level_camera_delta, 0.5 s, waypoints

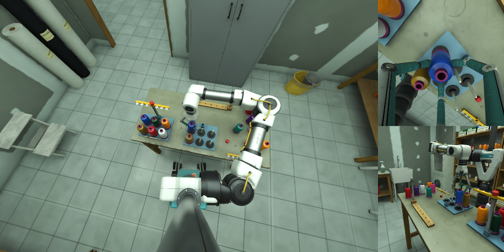R 16 880 350, 3 100 -1, 100 -3 7, 47, tips 0 -29 199, 26 16 199, -27 16 200. Base. Camera 1032, 0 93 36, 100 0 0

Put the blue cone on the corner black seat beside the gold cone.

R500545499500500500502t500499500i502501500m499500500 B500500500
